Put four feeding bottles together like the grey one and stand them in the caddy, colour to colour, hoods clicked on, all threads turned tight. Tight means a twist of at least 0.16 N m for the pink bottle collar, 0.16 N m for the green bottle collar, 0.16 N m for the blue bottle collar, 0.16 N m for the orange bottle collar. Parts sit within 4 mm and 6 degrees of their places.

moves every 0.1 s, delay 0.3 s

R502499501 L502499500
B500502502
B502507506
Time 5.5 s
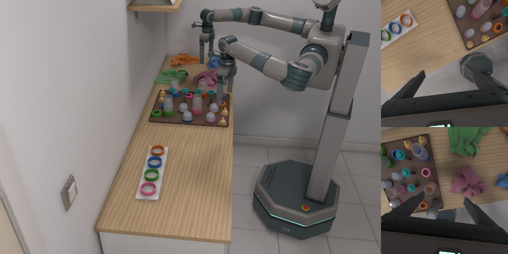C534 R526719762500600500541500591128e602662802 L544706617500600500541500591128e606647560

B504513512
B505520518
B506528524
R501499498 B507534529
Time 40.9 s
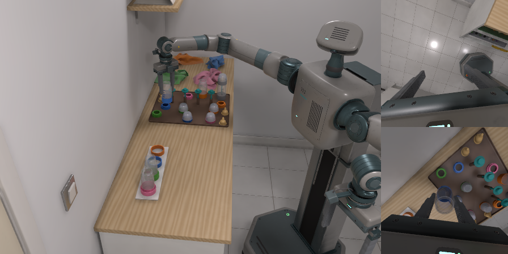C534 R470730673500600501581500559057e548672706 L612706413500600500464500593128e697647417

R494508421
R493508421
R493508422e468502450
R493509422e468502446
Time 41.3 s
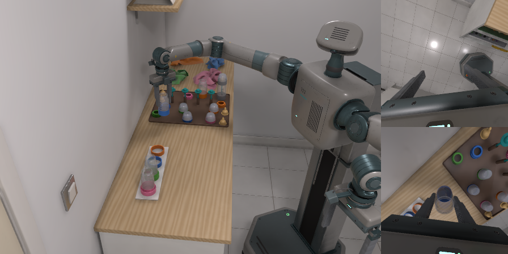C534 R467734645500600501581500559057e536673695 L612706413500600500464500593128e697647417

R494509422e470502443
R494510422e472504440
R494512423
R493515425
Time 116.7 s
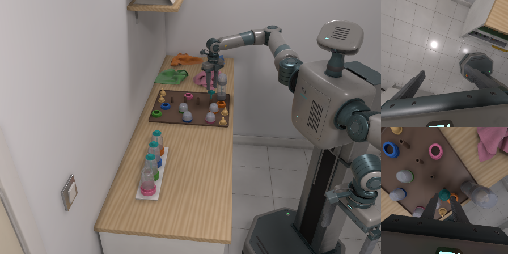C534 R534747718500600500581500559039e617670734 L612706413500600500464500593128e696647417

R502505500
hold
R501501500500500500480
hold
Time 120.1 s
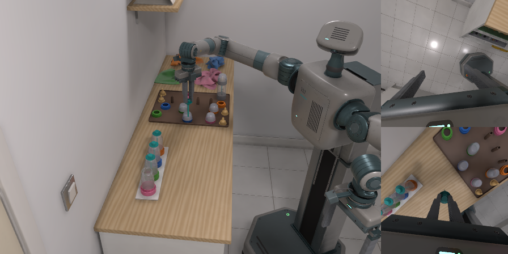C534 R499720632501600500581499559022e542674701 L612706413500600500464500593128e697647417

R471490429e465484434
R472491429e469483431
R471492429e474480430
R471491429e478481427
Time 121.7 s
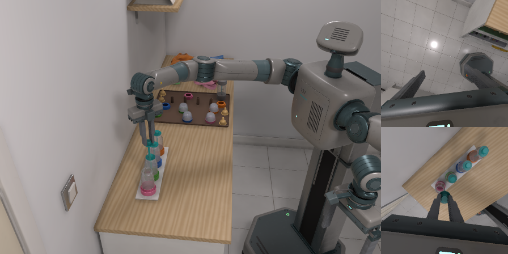C534 R460713535501600500581499559022e517659597 L612706413500600500464500593128e697647417

hold
hold
hold
hold
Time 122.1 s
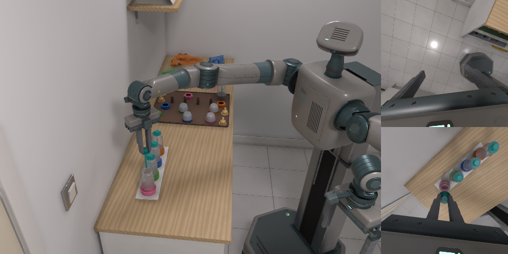C534 R458718531500600500581500559022e519662590 L612706413500600500464500593128e697647417

hold
R502500503
R502499504
hold
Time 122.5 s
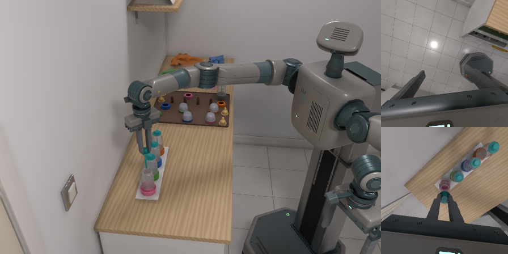C534 R458718531500600500581500559022e519662590 L612706413500600500464500593128e697647417

hold
hold
R502509501
R502521501
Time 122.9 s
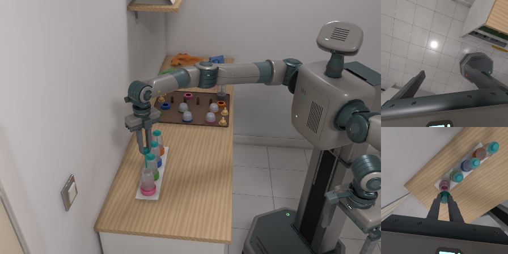C534 R458718531500600500581500559022e519662591 L612706413500600500464500593128e697647417

R502541501
R501554502
R501556502
R501547502
R502532501
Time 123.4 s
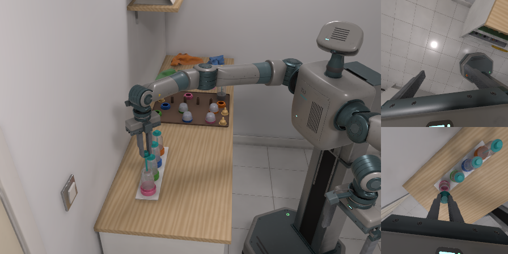C534 R458724531500600500581500559022e518665592 L612706413500600500464500593128e697647417

R502519501
hold
hold
hold
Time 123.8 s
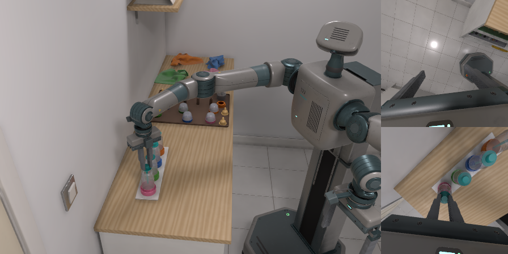C534 R458742531500600500581500559022e517675593 L612706413500600500464500593128e697647417

hold
R501506502
R501509502
R501512502
R501513502
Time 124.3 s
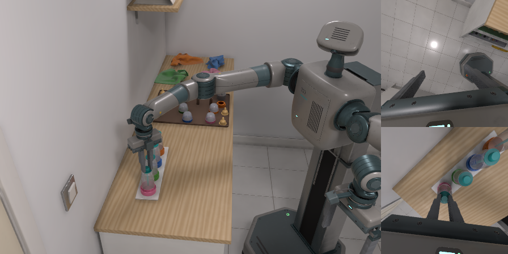C534 R458743531500600500581500559022e517676594 L612706413500600500464500593128e697647417

hold
R501513502
hold
hold
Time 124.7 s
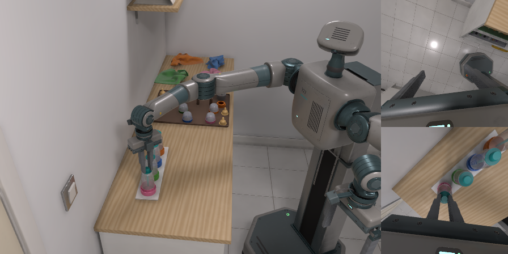C534 R458744531500600500581501559022e517676593 L612706413500600500464500593128e697647417

R501506502
R501500502500500500517
R501499502
hold
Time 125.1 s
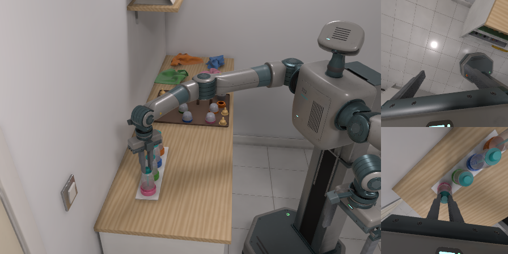C534 R458744531500600500581501559022e518677593 L613706413500600500464500593128e697646417

hold
hold
hold
hold
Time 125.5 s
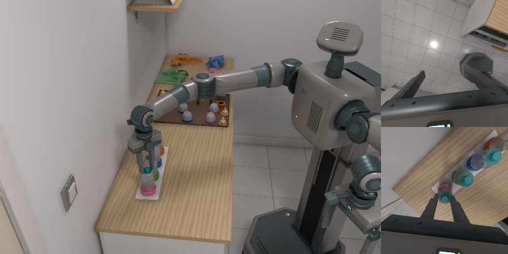C534 R458744531500600500581500559039e517676594 L612706413500600500464500593128e697647417

R502491502
R503482505500500500511
R510478515
R519481528
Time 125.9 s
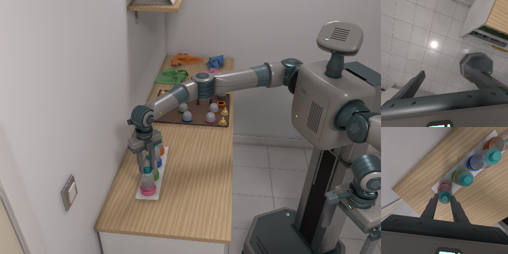C534 R458744531499600500581501559039e517676594 L612706413500600500464500593128e697647417

R527487539
R533494549
R538499555
R542504561
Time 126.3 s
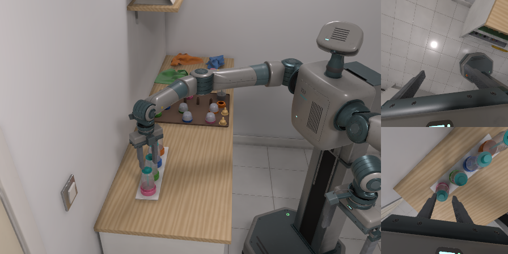C534 R461739535499600500581501559050e515673602 L612706413500600500464500593128e697647417

R545507564
R546509567500500498500
R546509567
R546509568
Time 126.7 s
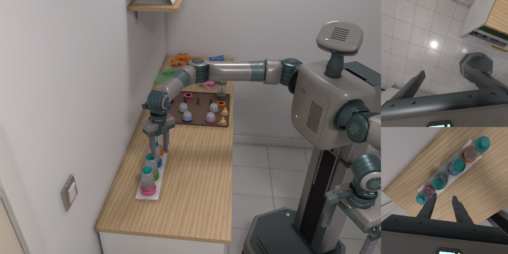C534 R472737552498600500581502559050e512674629 L612706413500600500464500593128e697647417

R546509567
R547509567
R547509567
R546509567
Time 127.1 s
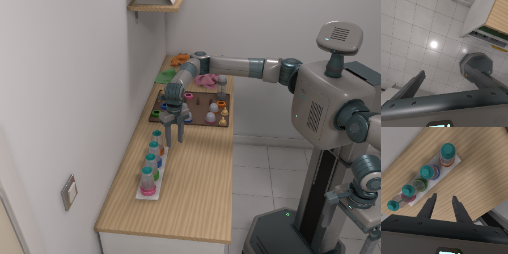C534 R487740575499600499581502559050e516676656 L612706413500600500464500593128e697647417

R546509567
R546509567e545499564
R546509567
R546510567
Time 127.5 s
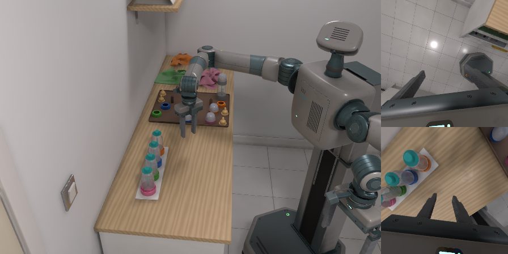C534 R503744597499600499581501559050e526678680 L612706413500600500464500593128e697647417

R546510567
R546510566
R545509566
R545511566
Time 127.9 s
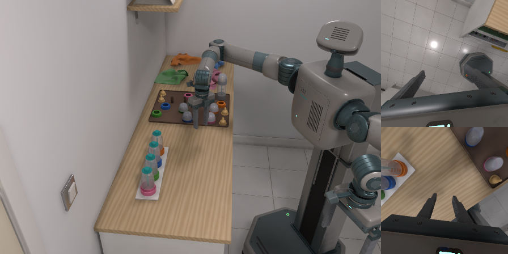C534 R518747620499600499581501559050e543678702 L612706413500600500464500593128e697647417

R545512565
R544515563e582488535
R540517560e580488526
R531518546
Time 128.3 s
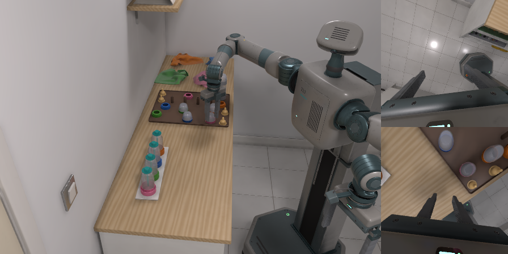C534 R533750643499600499581501559050e568676721 L612706413500600500464500593128e697647417

R522518531
R512512515
hold
hold
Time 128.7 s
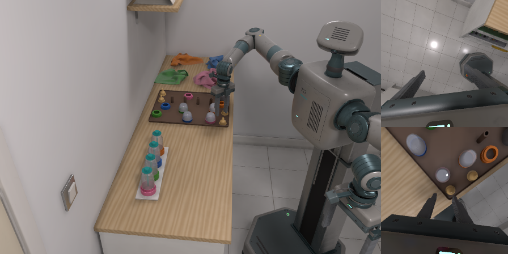C534 R547756664500600499581501559050e596672731 L612706413500600500464500593128e697647417

hold
hold
hold
hold
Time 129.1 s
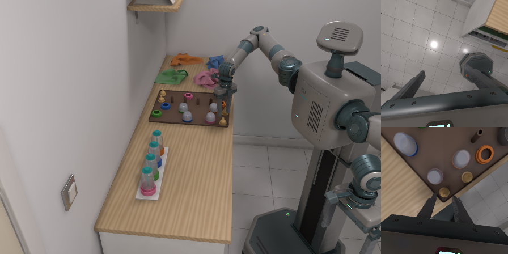C534 R549760667500600500581500559050e600671732 L612706413500600500464500593128e696647417

R500500500
R500500499
hold
hold
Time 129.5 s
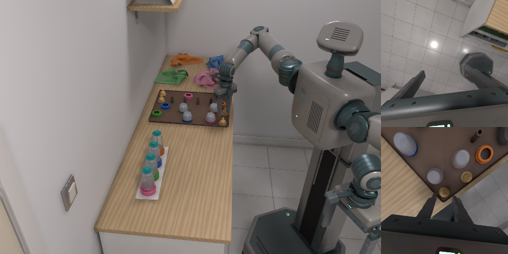C534 R549759667500600500581500559050e600671732 L612706413500600500464500593128e696647417

hold
R501506500
R500513500
R500524500
R500531501
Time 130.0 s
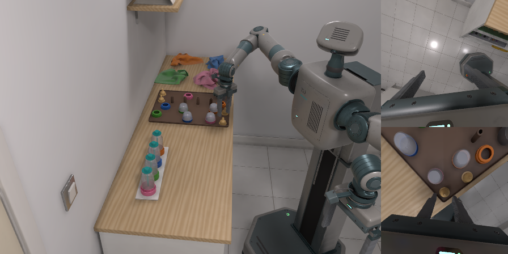C534 R549760667500600500581500559050e600671732 L612706413500600500464500593128e697647417

R501530501
R501522501
R501512500
hold
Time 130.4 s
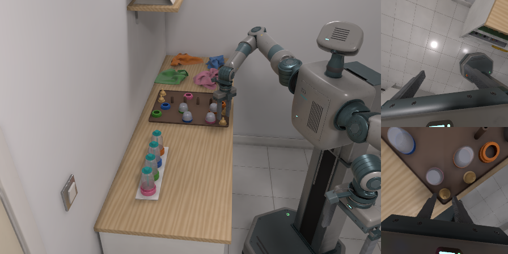C534 R549767667500600500581500559050e597671732 L612706413500600500464500593128e697647417

hold
R501499500500500500480
hold
hold
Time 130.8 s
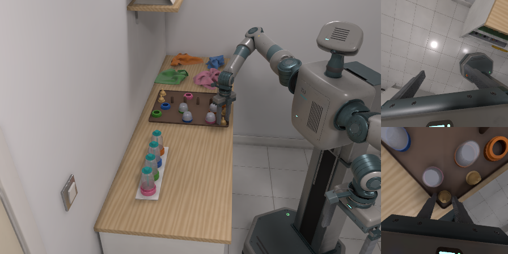C534 R549773667500600500581500559050e594672731 L612706413500600500464500593128e697647417

hold
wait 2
R500490500
R498480497
R488469483
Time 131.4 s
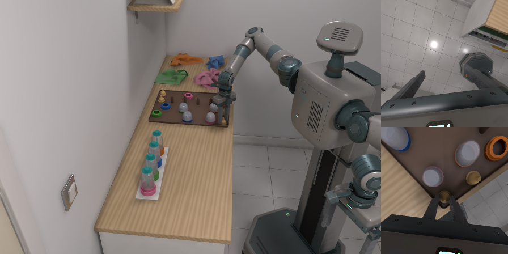C534 R549772667500600500581500559033e594672731 L612706413500600500464500593128e697647417

R478464467
R467465451
R461470442
R458475438e419514464
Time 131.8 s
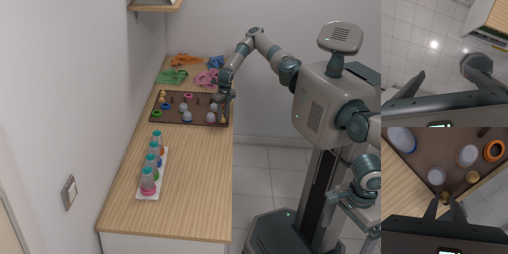C534 R547765664500600500581500559033e594672731 L612706413500600500464500593128e697647417

R458479436e420509458
R458481436e423504451
R458482435
R457483435
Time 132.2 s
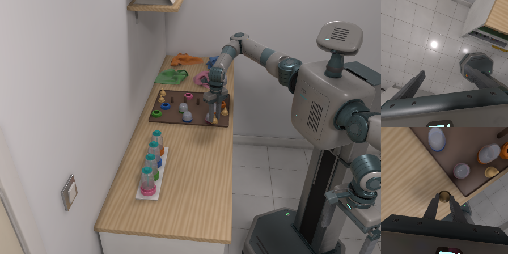C534 R533755644501600500581500559033e571677723 L612706413500600500464500593128e696647417

R457484435
R457484435
R457484435
R457484435e455495434
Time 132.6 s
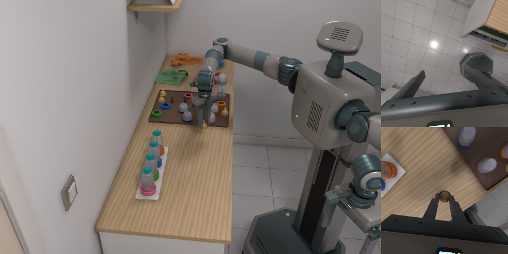C534 R519750622501600500581499559033e546678705 L612706413500600500464500593128e697647417

R457484435e460493433
R456484435e465493432
R456484436e469492430
R457484436
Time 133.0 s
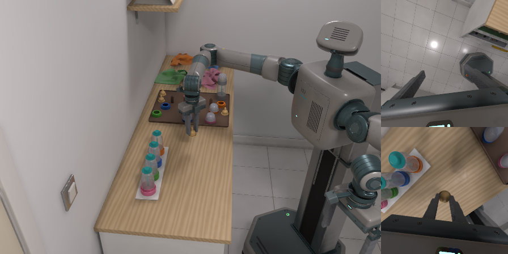C534 R504744599501600500581499559033e528678683 L612706413500600500464500593128e697647417

R457485436
R456484436
R455485436
R455487436
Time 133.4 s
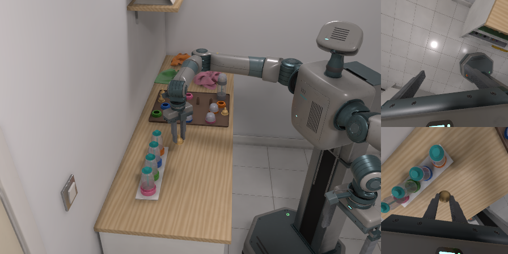C534 R489739576501600500581499559033e517675659 L612706413500600500464500593128e697647417

R456488437
R460491443
R465494451
R470499459
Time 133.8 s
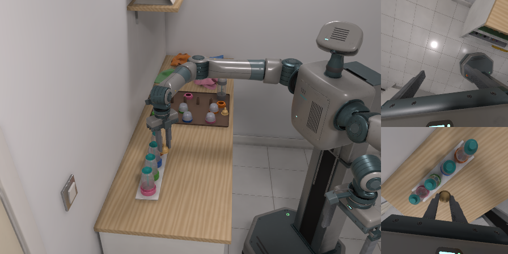C534 R473734553502600500581498559033e512672632 L612706413500600500464500593128e697647417

R477504470
R484508480
R491507491
hold
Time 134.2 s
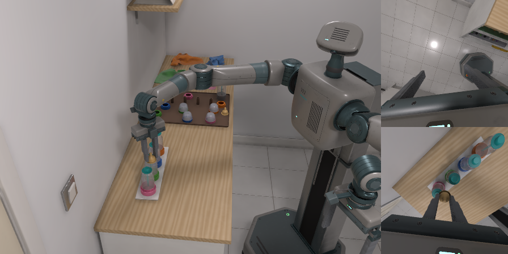C534 R462733535502600500581499559033e515670604 L612706413500600500464500593128e697647417

hold
R500499502
R500499502500500501500
hold
